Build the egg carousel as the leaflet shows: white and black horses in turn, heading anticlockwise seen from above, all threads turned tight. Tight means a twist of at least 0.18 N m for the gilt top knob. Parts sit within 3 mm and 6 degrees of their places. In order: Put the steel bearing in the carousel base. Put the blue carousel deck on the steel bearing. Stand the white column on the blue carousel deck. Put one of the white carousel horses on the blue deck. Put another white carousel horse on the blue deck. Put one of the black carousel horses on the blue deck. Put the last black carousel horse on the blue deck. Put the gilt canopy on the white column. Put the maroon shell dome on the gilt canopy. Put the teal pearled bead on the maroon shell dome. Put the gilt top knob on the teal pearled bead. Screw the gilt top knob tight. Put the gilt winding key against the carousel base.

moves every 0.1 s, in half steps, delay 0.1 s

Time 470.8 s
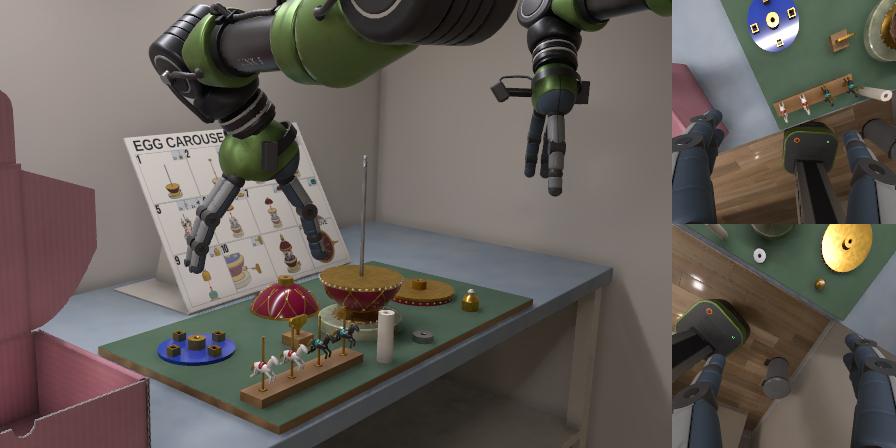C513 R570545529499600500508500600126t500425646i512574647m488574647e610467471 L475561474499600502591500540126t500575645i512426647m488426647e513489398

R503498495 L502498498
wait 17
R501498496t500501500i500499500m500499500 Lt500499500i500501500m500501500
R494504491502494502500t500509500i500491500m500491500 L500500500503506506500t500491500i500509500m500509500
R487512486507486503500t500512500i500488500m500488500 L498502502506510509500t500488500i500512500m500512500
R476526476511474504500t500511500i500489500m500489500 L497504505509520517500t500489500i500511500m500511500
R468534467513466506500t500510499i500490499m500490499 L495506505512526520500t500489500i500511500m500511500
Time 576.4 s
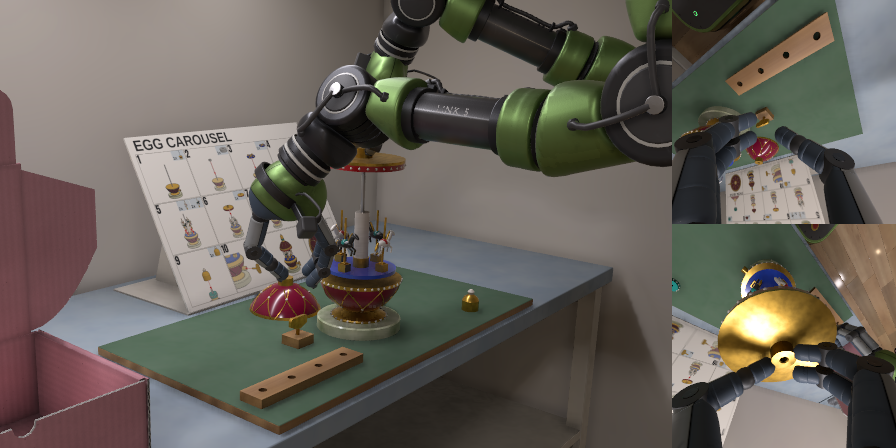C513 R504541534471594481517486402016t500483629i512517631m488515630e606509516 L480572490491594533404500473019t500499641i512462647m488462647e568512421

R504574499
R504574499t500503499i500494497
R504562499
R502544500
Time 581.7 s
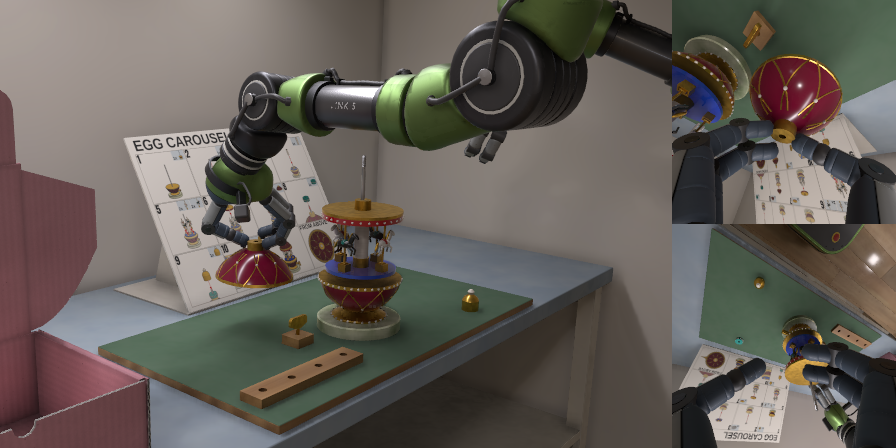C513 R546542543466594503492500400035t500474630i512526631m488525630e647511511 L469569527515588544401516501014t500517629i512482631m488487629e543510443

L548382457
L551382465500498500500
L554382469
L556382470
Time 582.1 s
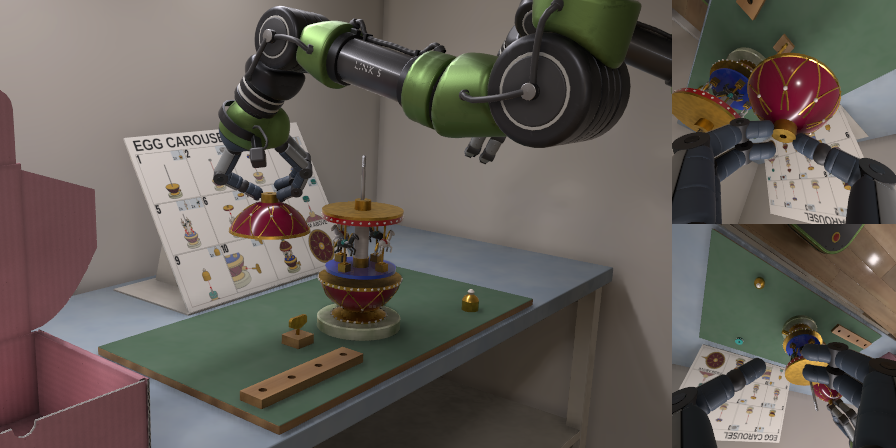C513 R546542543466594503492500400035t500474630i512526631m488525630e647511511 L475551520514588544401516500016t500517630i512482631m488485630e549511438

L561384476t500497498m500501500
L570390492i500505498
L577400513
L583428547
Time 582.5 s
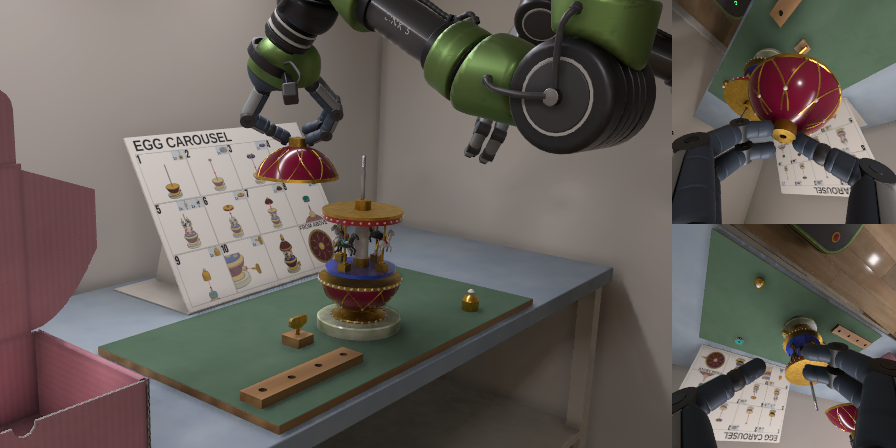C513 R546542543466594503492500400035t500474630i512526631m488525630e647511511 L487530516514588545401516500015t500517629i512482631m488486630e553512436

L583460573498498498500
L580490590
L570508590
L553516572
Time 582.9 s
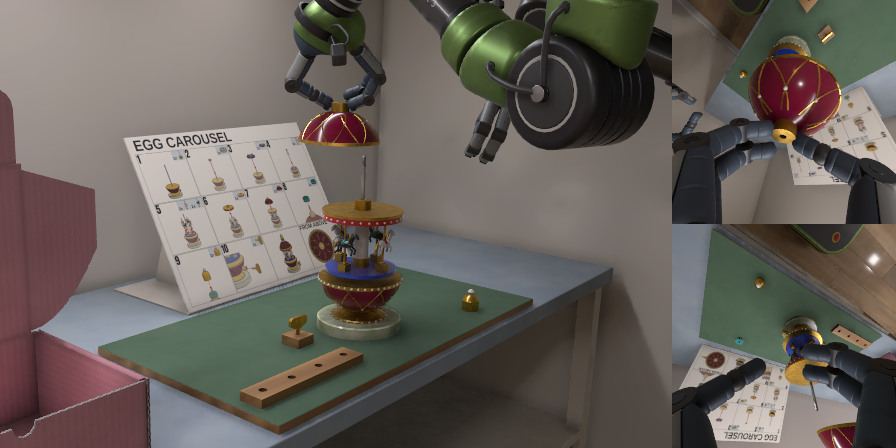C513 R546542543466594503492500400035t500474630i512526631m488525630e647511511 L500523528514589544401516498015t500517629i512482631m488486629e552511441

L537518549502500500500
L520512525
hold
hold
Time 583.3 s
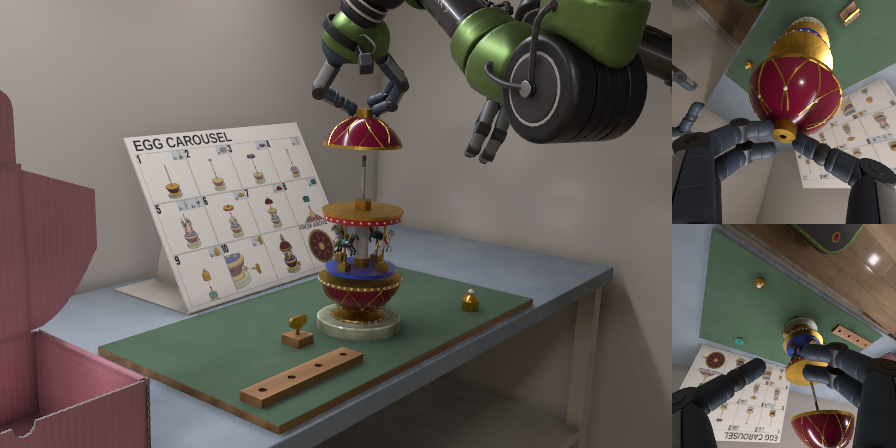C513 R546542543466594503492500400035t500474630i512526631m488525630e647511511 L506526536514589544401516498015t500517629i512482631m488486629e552511443

L502500498
hold
hold
L502506498504500499500
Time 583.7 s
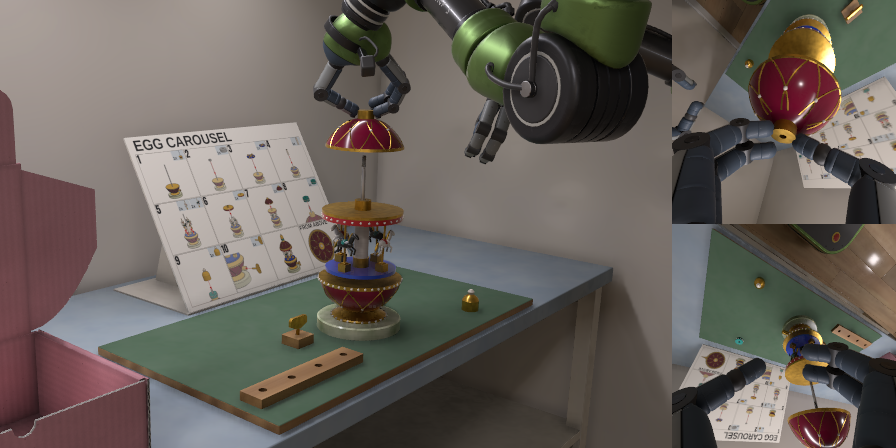C513 R546542543466594503492500400035t500474630i512526631m488525630e647511511 L506526537514589544401516499015t500517629i512482631m488486629e552511443

L501512496506500497500
L501520496506500497500
L499524496
L499528496
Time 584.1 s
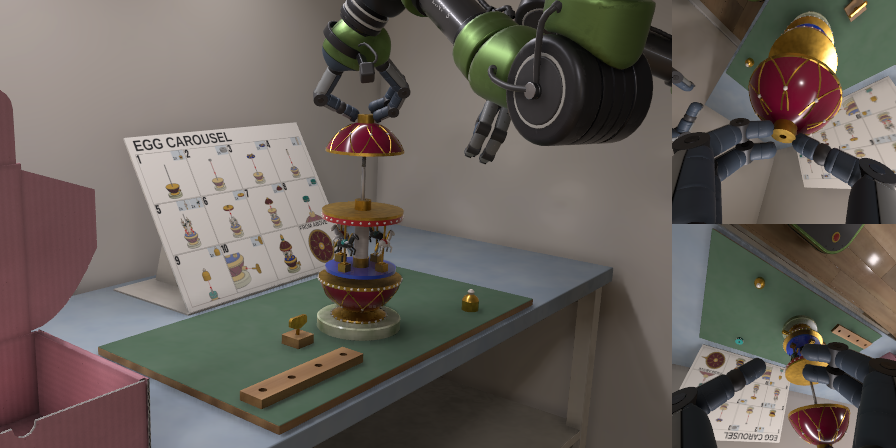C513 R546542543466594503492500400035t500474630i512526631m488525630e647511511 L506528537515587546402517499015t500517629i512482631m488486629e553511441

L502530498
L502530498
L502528500
L502528498
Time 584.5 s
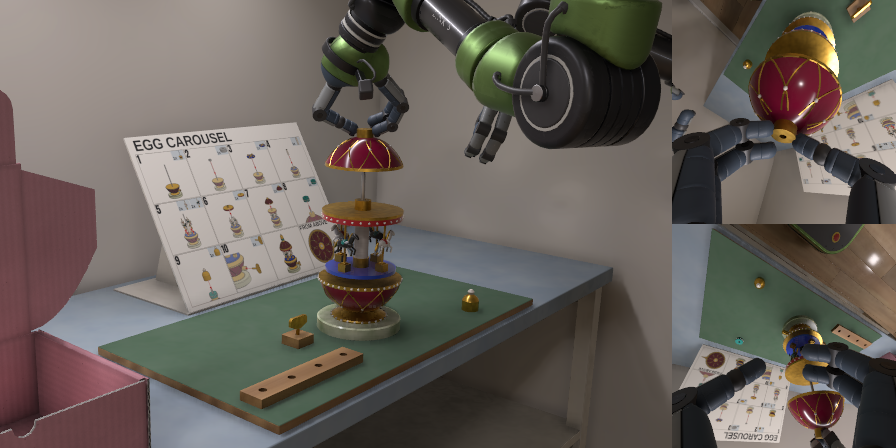C513 R546542543466594503492500400035t500474630i512526631m488525630e647511511 L506534536515587547402518499015t500517629i512482631m488486629e554512439

L502528498
L502532498
L502534498
L502542498
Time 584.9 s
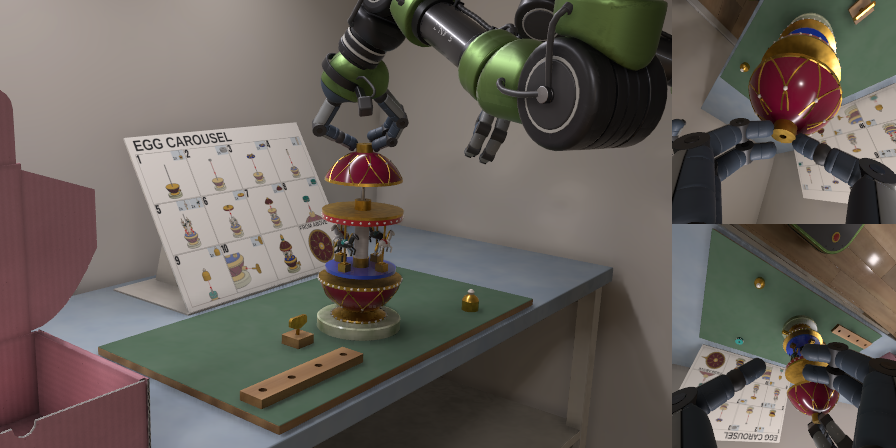C513 R546542543466594503492500400035t500474630i512526631m488525630e647511511 L506540536515587547402518499015t500517629i512482631m488486629e555512438

L502550498
L502544498
L502534498
hold
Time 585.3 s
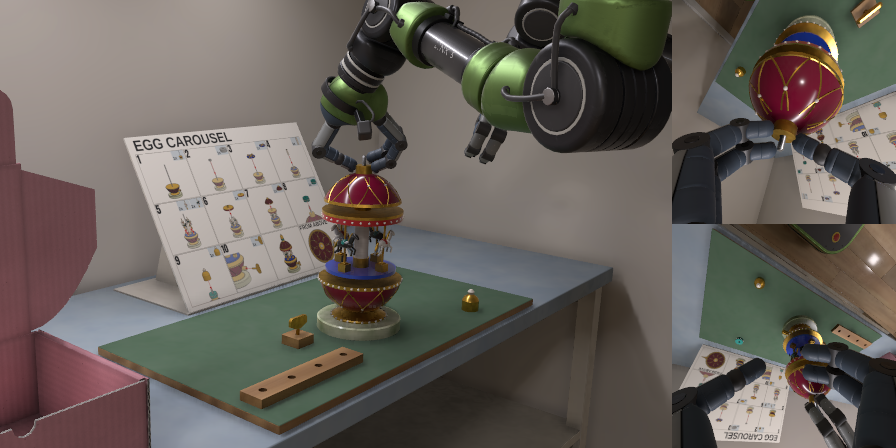C513 R546542543466594503492500400035t500474630i512526631m488525630e647511511 L506547536515587547402518499015t500517629i512482631m488486629e556512436

hold
hold
R490510512t500496500i500504500m500504500 Lt500498500i500504499
R476524526498498502500t500493501i500507501m500508501 L502498498t500499500i500501500
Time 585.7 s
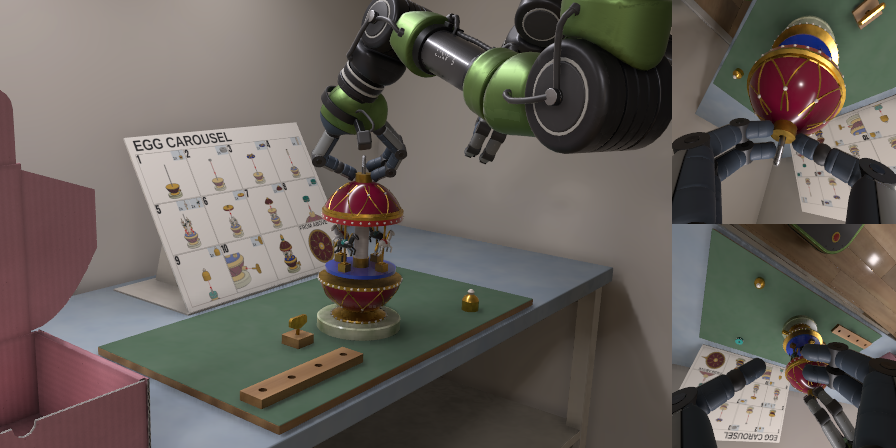C513 R546542543466594503492500400035t500474630i512526631m488525630e646511511 L506549536515587547402518499015t500517629i512482631m488486629e556512436

R457542548496498503500t500493501m500507501 L500486490t500501500i500499500m500499500
R444558562495496505500 L500474476t500502500i500498500m500498500
R433568574493496507500 L498464450500498502500t500503499i500497499m500496500
R429572581493496507500 L494466426498496502500t500506500i500494500m500492501
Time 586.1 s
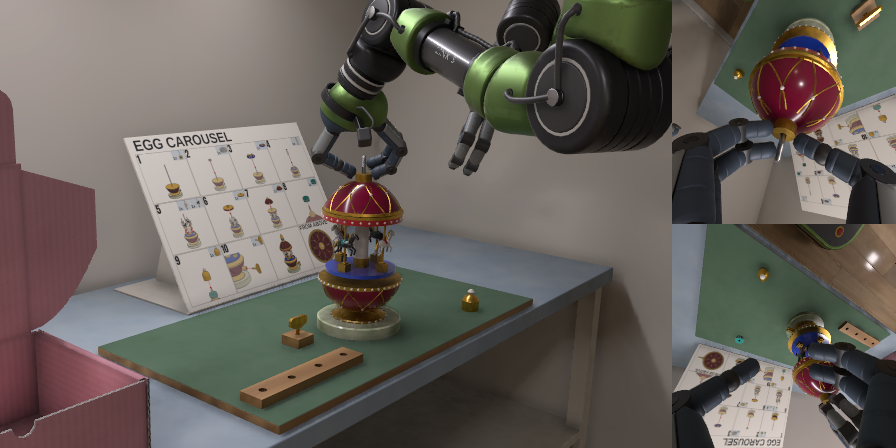C513 R539550552464593500494497400049t500467630i512532632m488532631e638512511 L506546534515587547402518499018t500518629i512481631m488485630e557512434

R427572583493498507500 L476480409495492505500t500507500i500494500m500491501
R427572583495498507500 L457494404491488508500
R425574584495498507500 L443506402490484510500
R425576584493496507500 L435512402488482512500t500502500m500498500
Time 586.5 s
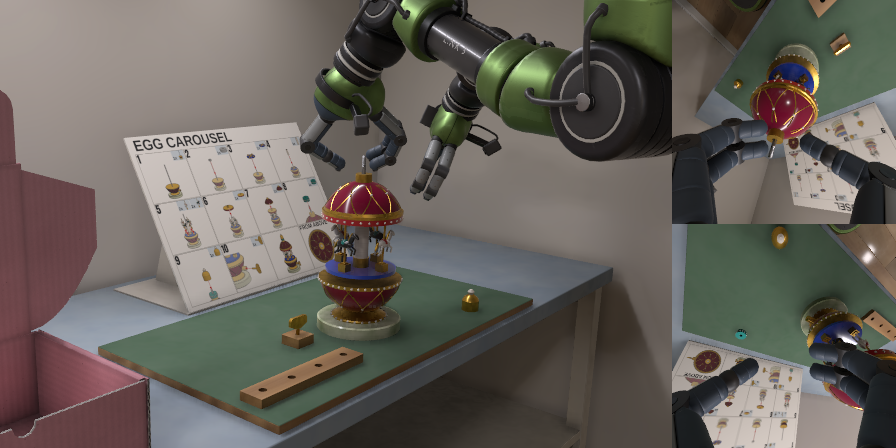C513 R526562566461592495496493400049t500466630i512532632m488532631e624512516 L501543519510589545401514493032t500525629i512475631m488476630e562513426

R425576584493496507500 L433514402488480512500
R427574583493496507500 L433516404486480513500
R429570581495498507500 L436516407488482512500
R434564576495498507500 L441514415488482512500
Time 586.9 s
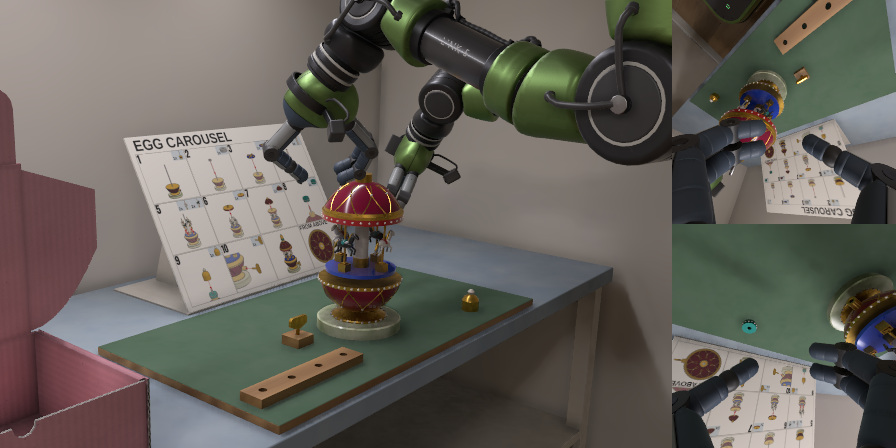C513 R514574578458590490499488401049t500466630i512532632m488532631e612510524 L490546504500592540402508483034t500527629i512474631m488475630e565512423

R445552560497498507500 L454510431491486510500
R463538543 L467506451493490507500
R480522524498500502500 L483504472
L494500487
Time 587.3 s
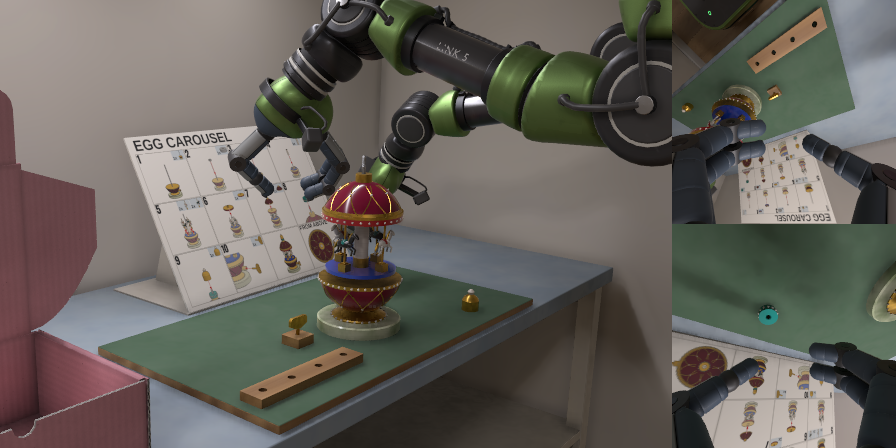C513 R504584590455588487500485401049t500466630i512532632m488532631e598504535 L481548492492594534403501474035t500527629i512474631m488475630e567512422

hold
hold
hold
hold
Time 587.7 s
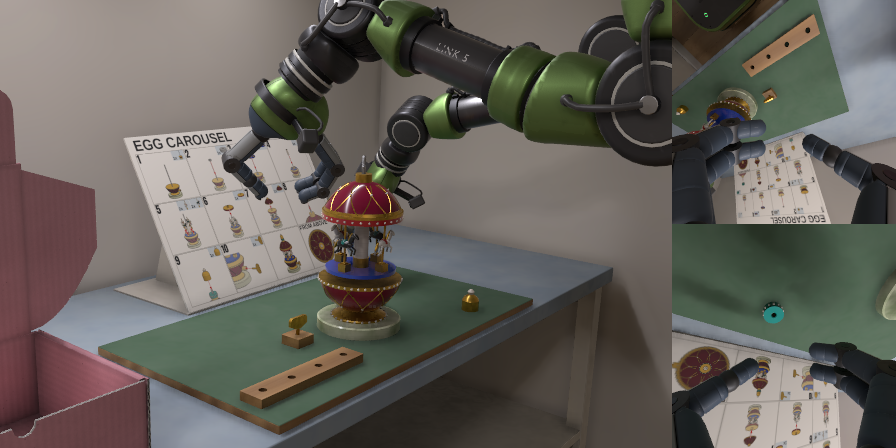C513 R503585591455588486500485401049t500466630i512532632m488533631e595503536 L480548490491594533404500473035t500527629i512474631m488475630e568512422

hold
hold
R500498500
hold
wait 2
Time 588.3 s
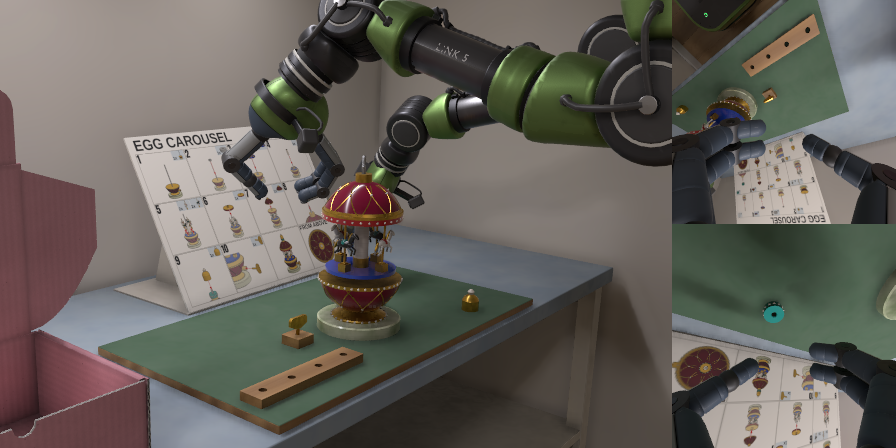C513 R502585591455588486500485401049t500466630i512532632m488533631e595503537 L480548490491594533404500473035t500527629i512474631m488475630e567512422

L502500500
R502508498e498508500 L502510500e498510500
R502524498e498526500 L502526500e498526500
R502540498e498542500 L502540498e498542500
R502546500e498548500 L502544498e498548502
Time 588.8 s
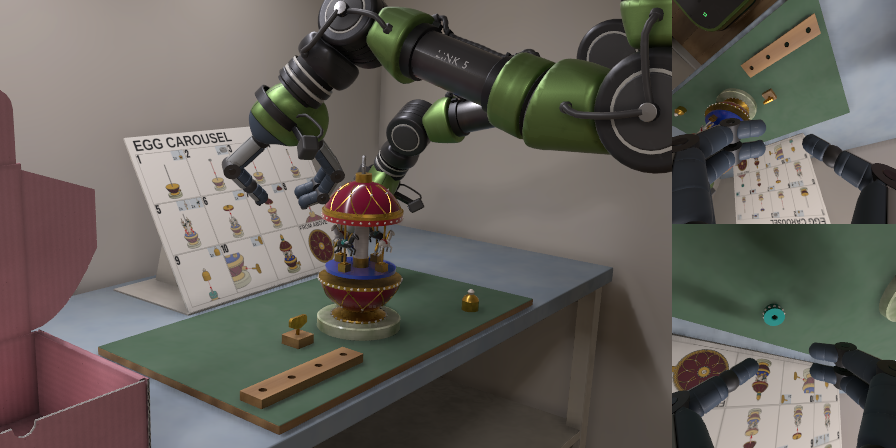C513 R502589591455588486500485401049t500466630i512532632m488533631e595506537 L480552490491594533404500474035t500527629i512474631m488475630e567516422

R502538500e498540500 L502538498e498540502
hold
hold
hold
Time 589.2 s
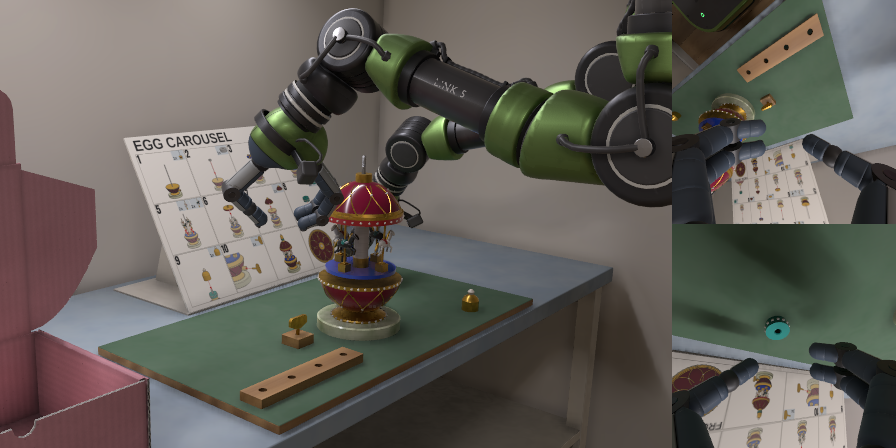C513 R502594591455588486500485401049t500466630i512532632m488533631e595511536 L480557490491594533404500473035t500527629i512474631m488475630e568521422

R502502498t500501499i500500499m500499499
R502512498t500509499i500491499m500491499
R500526500t500512499i500488499m500488499
R502538500502498502500t500512500i500488500m500488500
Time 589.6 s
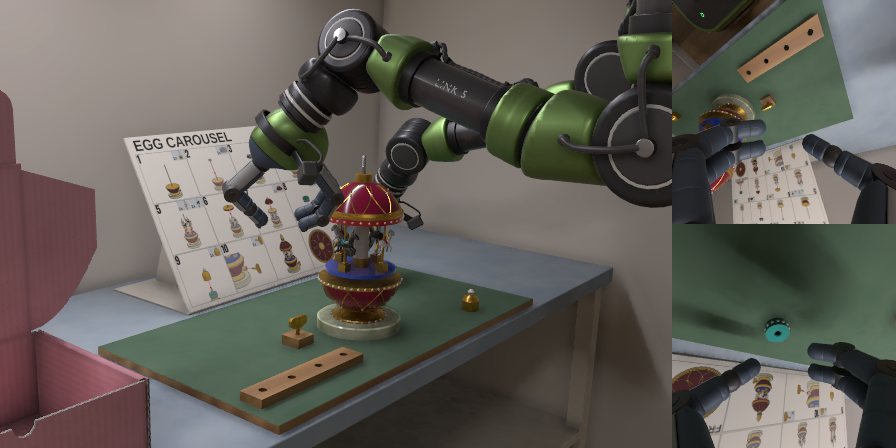C513 R502596591455588486500485401036t500473630i512526631m488526631e594511537 L480557490491594533404500473035t500527629i512474631m488475630e568521422

R502542500t500502499i500498499m500499500
R502538498t500505498i500497499m500497499
R502530498500500500500t500501500i500499500m500499500
R504520497t500505499i500496499m500496499
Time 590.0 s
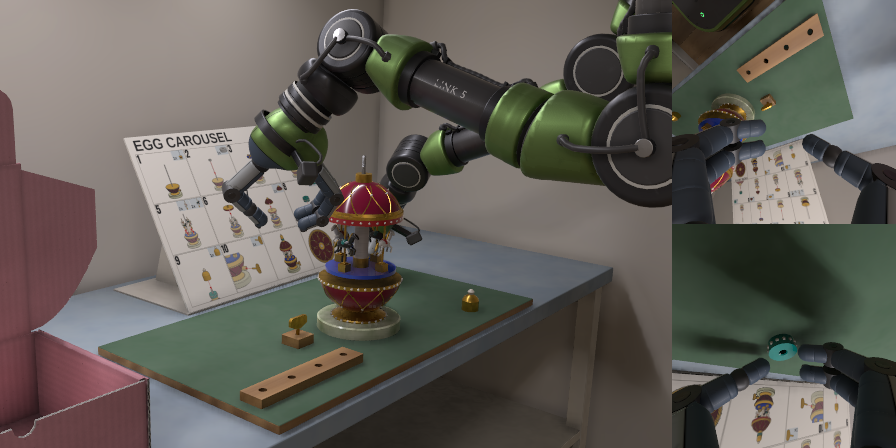C513 R502603591454588487501486401024t500479629i512521630m488521630e591508539 L480557490491594533404500473035t500527629i512474631m488475630e568521422

Rt500506497i500495498m500495498
Rt500507497i500494498m500494498
R504502497t500506497i500494498
Rt500506498i500493498
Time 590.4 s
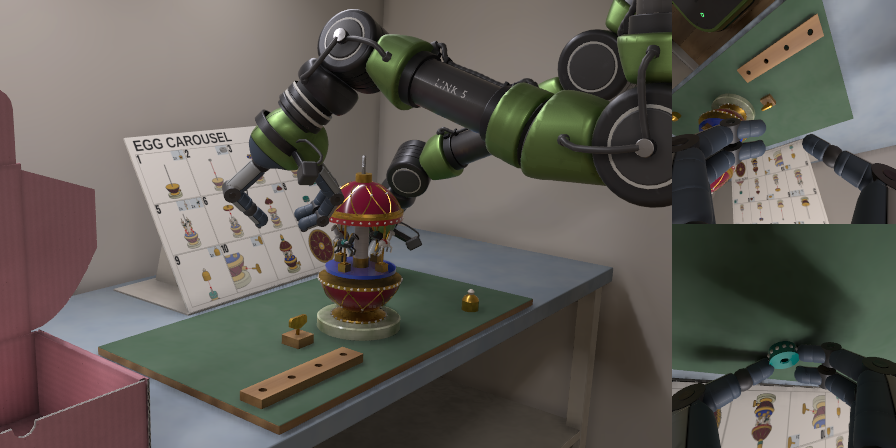C513 R502604591455588487501486401018t500482627i512520630m488515628e590508540 L480557490491594533404500473035t500527629i512474631m488475630e568521422

R504498497i500492498m500498500
R504482497
R503460493t500504499i500493498m500500501
R501428484500498500500t500501500i500495498m500502501 L502498500
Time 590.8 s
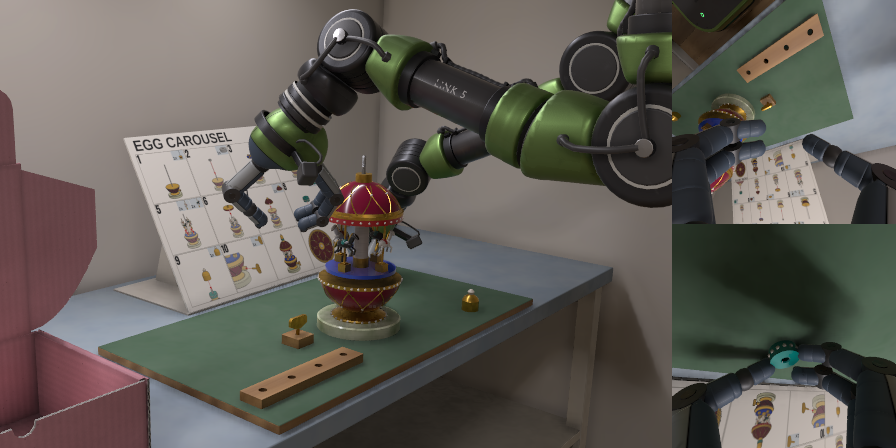C513 R502602591455588487501486401017t500483628i512520631m488514629e592509539 L480557490491594533404500473035t500527629i512474631m488475630e568521422

R503404469500496500500t500499501i500497499m500504501
R503388455500494500500
R503384445500492500500
R502382439500492500500i500496499
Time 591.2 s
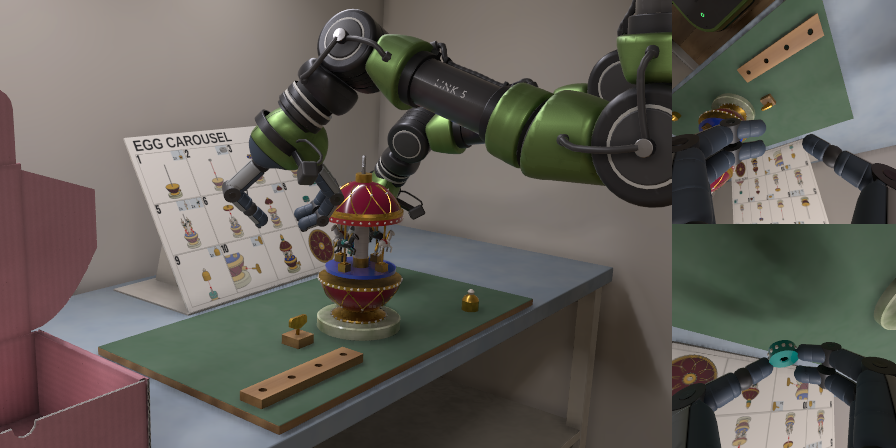C513 R503584585455588486504486401021t500481629i512520631m488517629e601515531 L480557490491594533404500473035t500527629i512474631m488475630e568521422

R503384435498492500500t500503498i500495498m500499500
R502388429498492500500t500505498i500495498m500498500
R504390426498492500500i500495498
R503394420500492500500
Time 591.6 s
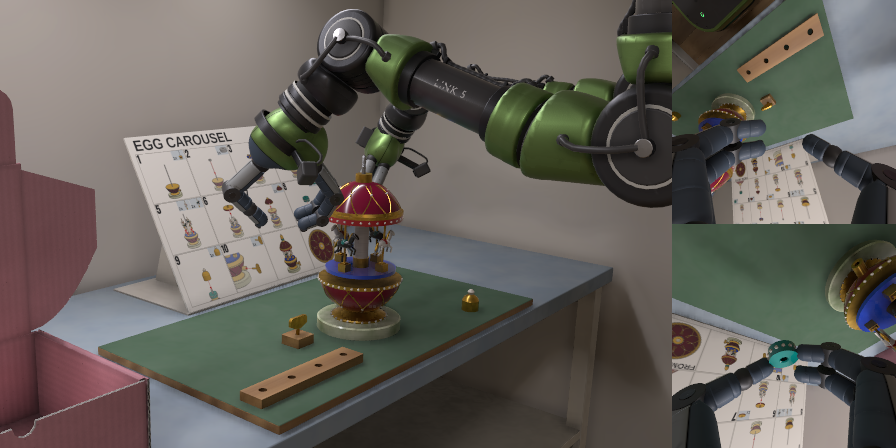C513 R503565573456588484508486401019t500482629i512520631m488516629e606517526 L480557490491594533404500473035t500527629i512474631m488475630e567521422

R502396416500492500500t500503499
R503402412500492500500t500502499i500496498m500501500
R503404410498492500500t500501500
R504410406498492500500i500497499m500502501
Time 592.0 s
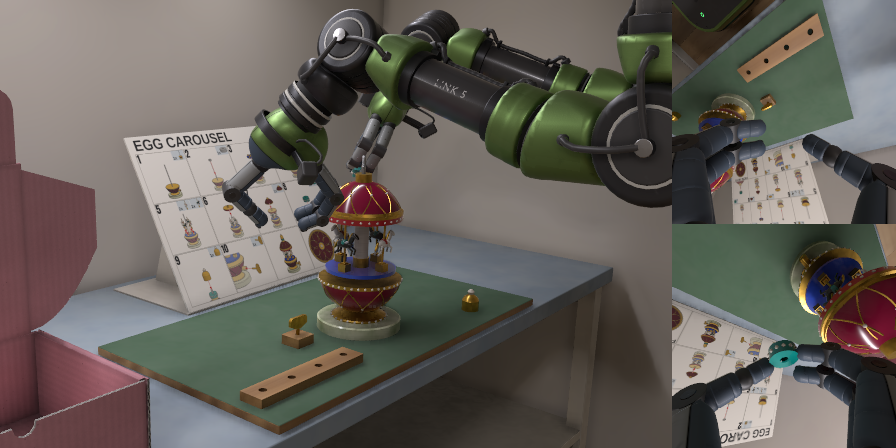C513 R503548559456588482512486402020t500481629i512520631m488516629e608518522 L480557490491594533404500473035t500527629i512474631m488475630e567521422

R503418400498492500500t500501500
R505438396498492500500
R505460396500492500500
R504484414
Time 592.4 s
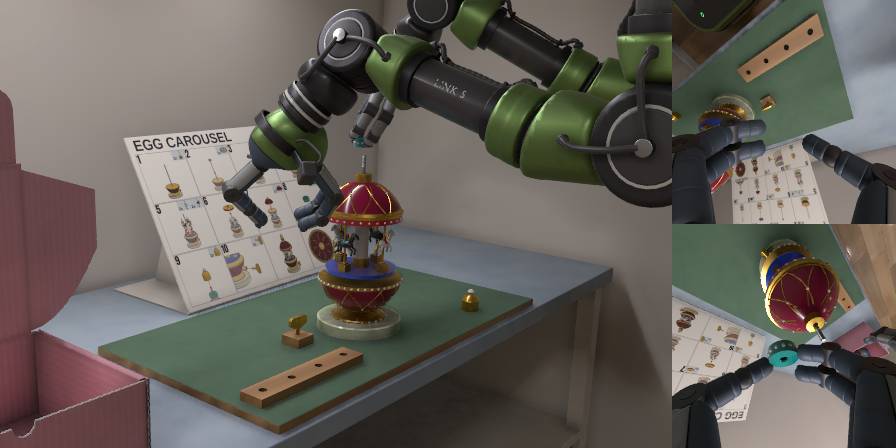C513 R504536541457588480516486402021t500481630i512520631m488517630e608518518 L480557490491594533404500473035t500527629i512474631m488475630e567521422

R504500439500496500500
R503506467
R502506486498498500500
hold
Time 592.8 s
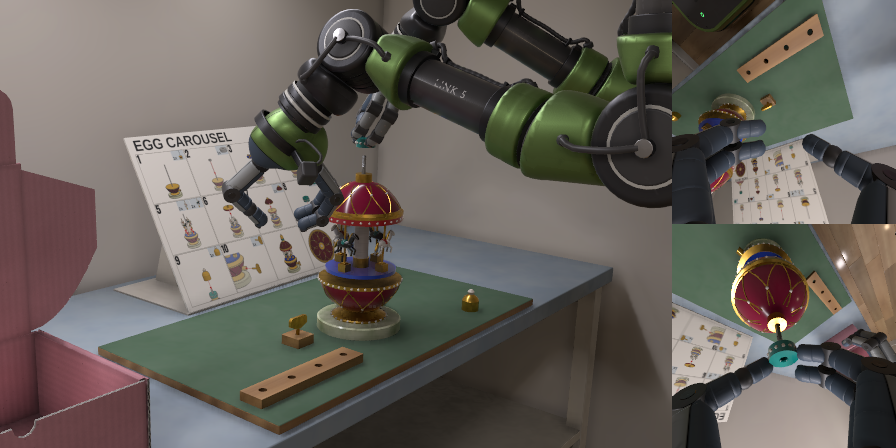C513 R504536533458588480518486403021t500481630i512520631m488518630e609519516 L480557490491594533404500473035t500527629i512474631m488475630e567521422

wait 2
R504498499
hold
R504500499
R502504502502500500500
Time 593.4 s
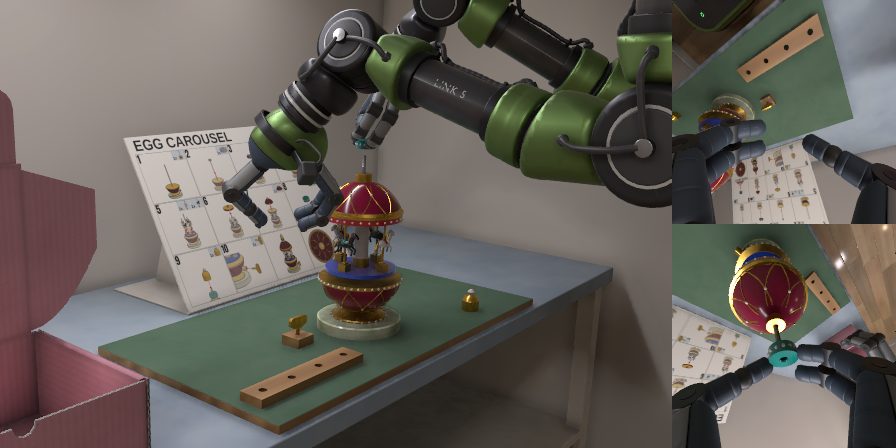C513 R504537533458588479518486403021t500481630i512520631m488518630e609519516 L480557490491594533404500473035t500527629i512474631m488475630e567521422

R502510502
R502514502i500498499
R502516500
R502516500
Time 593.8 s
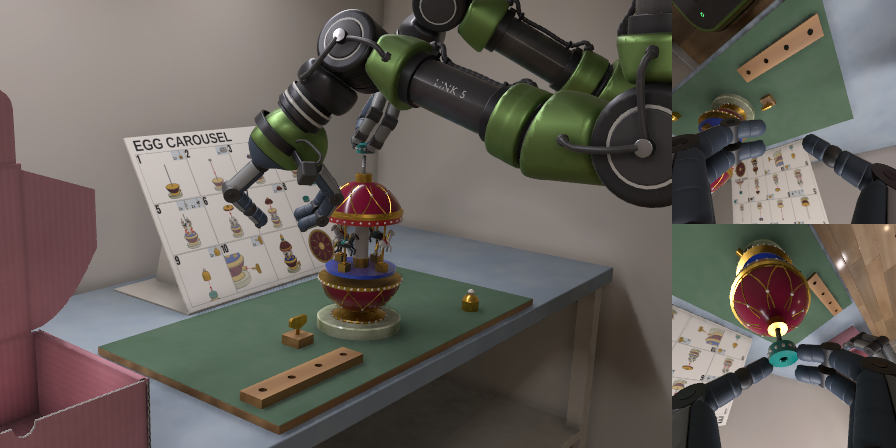C513 R504539533458588480518486403021t500481630i512520631m488518630e610519516 L480557490491594533404500473035t500527629i512474631m488475630e567521422

R502520500i500497499
R504524499
R504528499t500502499
R504524499
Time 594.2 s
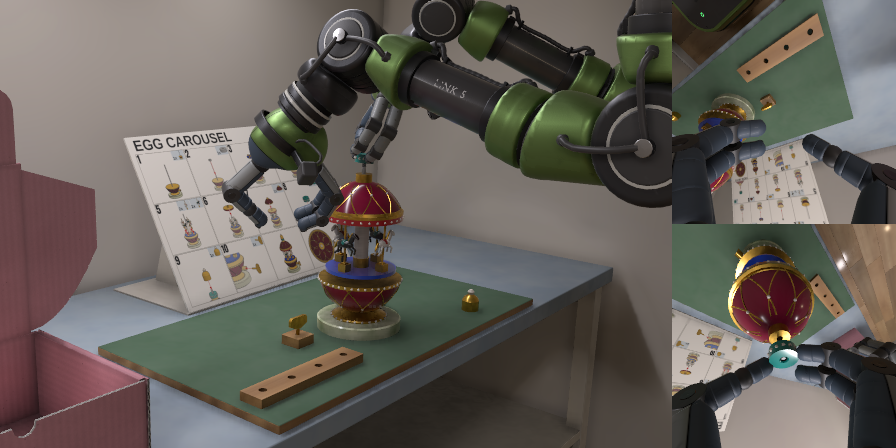C513 R504543533458588480519486403021t500481630i512520631m488518630e612519516 L480557490491594533404500473035t500527629i512474631m488475630e567521422

R504518499
R504510499
hold
hold
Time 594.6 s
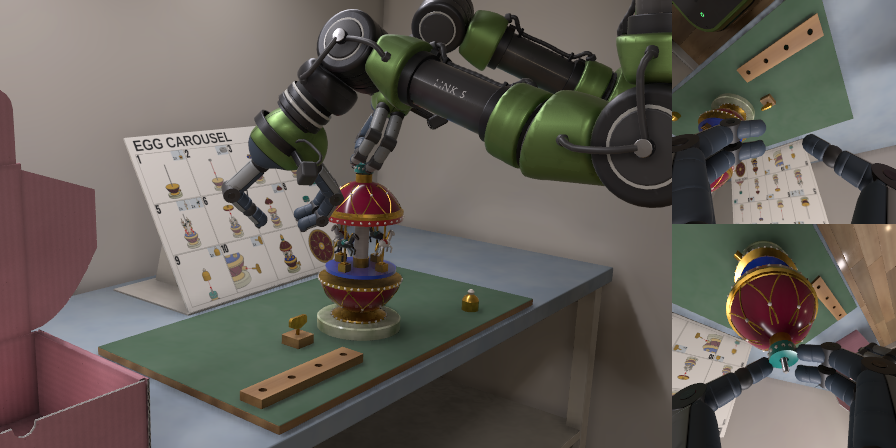C513 R504545533458588480518486403021t500481630i512520631m488518630e612519516 L480557490491594533404500473035t500527629i512474631m488475630e567521422

hold
Rt500501499i500498500
Ri500499500
Rt500499500i500501500m500501500
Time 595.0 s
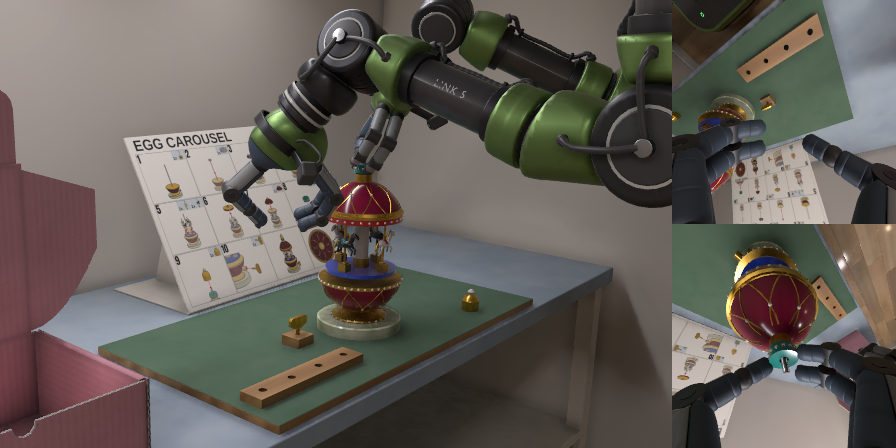C513 R504546533458588480518486403021t500481629i512520631m488518630e612519516 L480557490491594533404500473035t500527629i512474631m488475630e567521422

Rt500498500i500502499m500503500
Rt500496500i500504499m500504500
Rt500495500i500505500m500505500
Rt500488500i500511502m500512500
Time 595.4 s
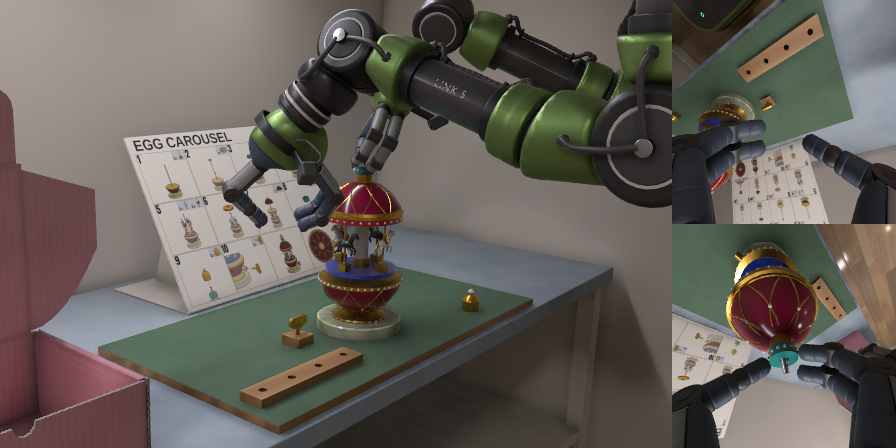C513 R504546533458588480518486403029t500477629i512524630m488521630e613519516 L480557490491594533404500473035t500527629i512474631m488475630e567521422

Rt500490500i500508500
hold
hold
R504496499
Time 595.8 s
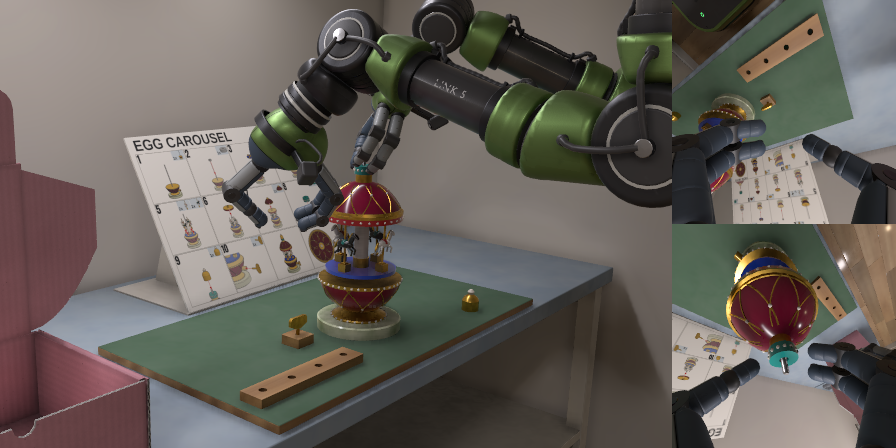C513 R504546533458588480518486403047t500467629i512531631m488531630e613519516 L480557490491594533404500473035t500527629i512474631m488475630e567521422

R512484502
R527472504
R552472509
R574484516502502498500
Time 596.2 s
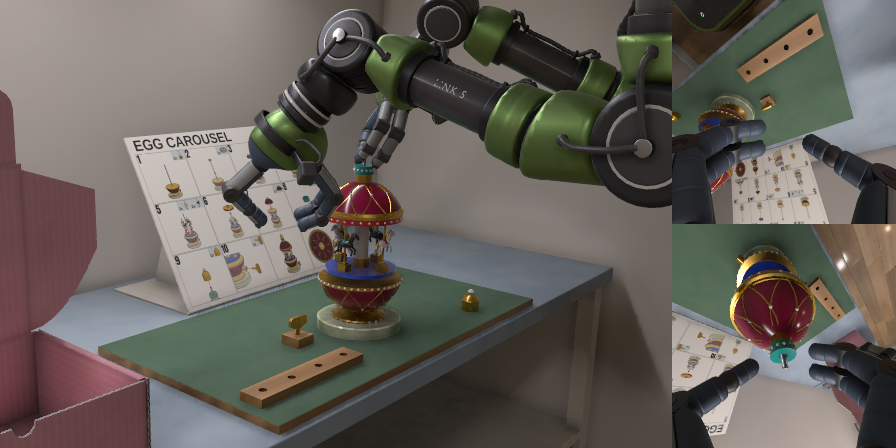C513 R508542534458588480518486403048t500467629i512532631m488532630e615520516 L480557490491594533404500473035t500527629i512474631m488475630e567521422

R581520525501506496500
R579556533501510494500
R573582538501512492500
R569592539503512491500
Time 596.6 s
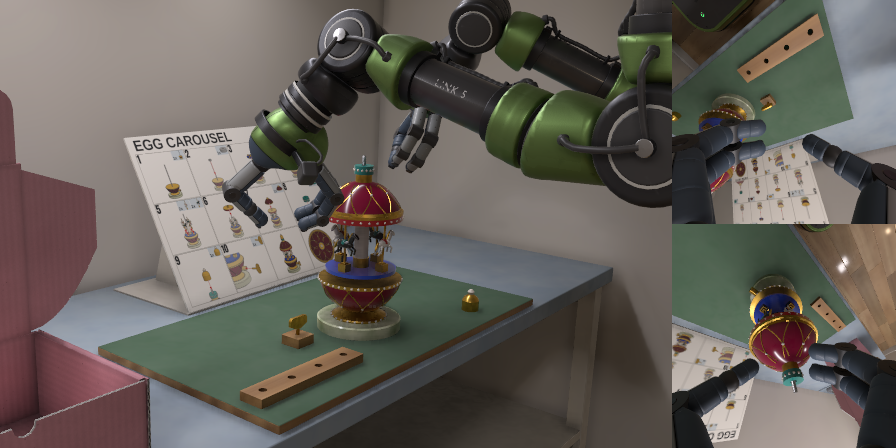C513 R521549539460590482513486402048t500467629i512532631m488532630e627521514 L480557490491594533404500474035t500527629i512474631m488475630e567521422

R568596539503512491500
R568596539503512491500
R568598539503514493500
R569596539503514493500
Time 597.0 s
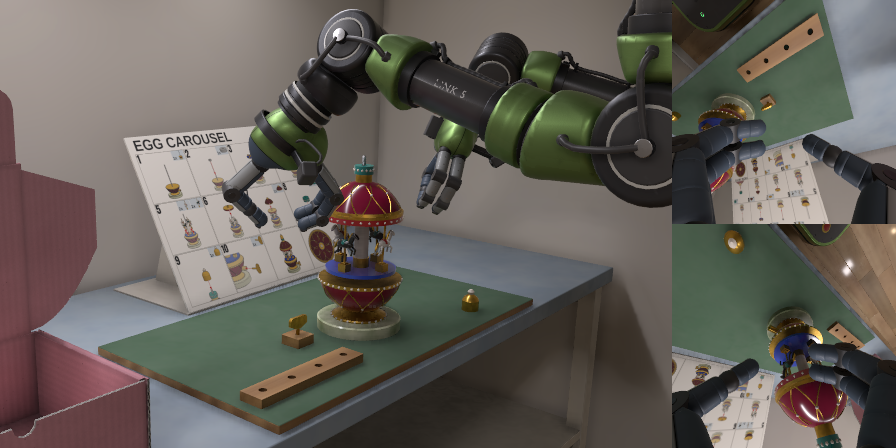C513 R532566547463592486506487401048t500467629i512532631m488532630e636521512 L480557490491594533404500473035t500527629i512474631m488475630e567521422

R569596539503512491500
R568596539503512491500
R563594536503512491500
R556586531503512493500
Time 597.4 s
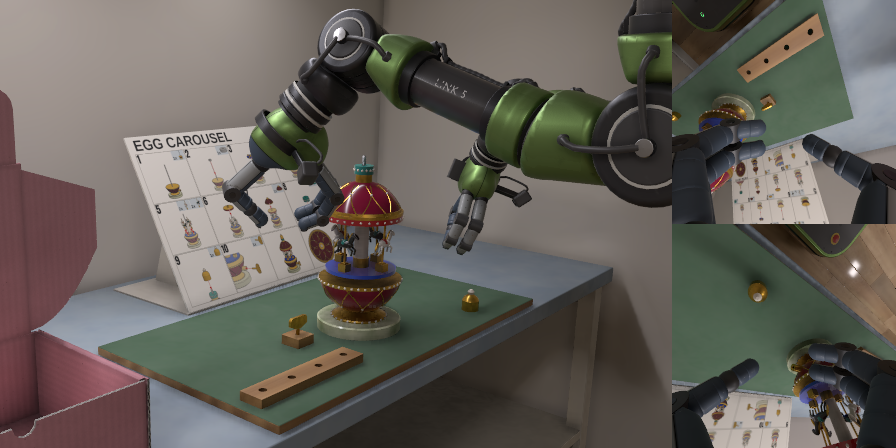C513 R544583554467594489498488401048t500467629i512532631m488532630e641520509 L480557490491594533404500473035t500527629i512474631m488475630e567521422

R542570521
R527552514502504498500
R513532506
hold
